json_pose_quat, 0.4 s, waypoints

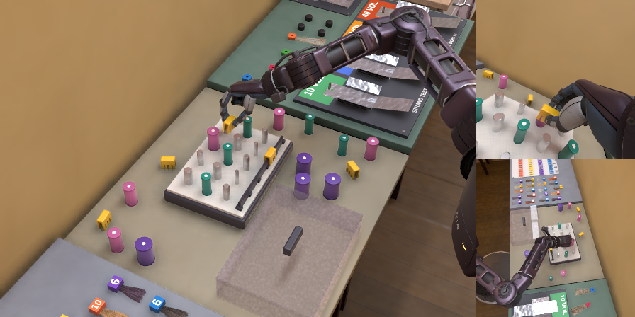R 559 -326 138, 36 21 -91, 86 -46 24, 11, tips 13 27 104, 20 51 105, 5 51 105, -8 35 48, -18 34 43. Base. Camera 492 725 1049, 4 -71 -70, -100 -4 -1
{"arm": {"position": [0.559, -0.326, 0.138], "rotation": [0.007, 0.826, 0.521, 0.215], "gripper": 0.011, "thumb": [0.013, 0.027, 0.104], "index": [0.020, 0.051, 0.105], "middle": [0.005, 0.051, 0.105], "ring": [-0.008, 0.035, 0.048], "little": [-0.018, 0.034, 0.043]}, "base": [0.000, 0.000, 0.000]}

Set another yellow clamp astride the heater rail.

{"arm": {"position": [0.493, -0.267, 0.120], "rotation": [-0.010, 0.826, 0.515, 0.229], "gripper": 0.000, "thumb": [0.013, 0.040, 0.100], "index": [0.019, 0.045, 0.103], "middle": [0.004, 0.045, 0.102], "ring": [-0.009, 0.036, 0.047], "little": [-0.018, 0.035, 0.043]}}
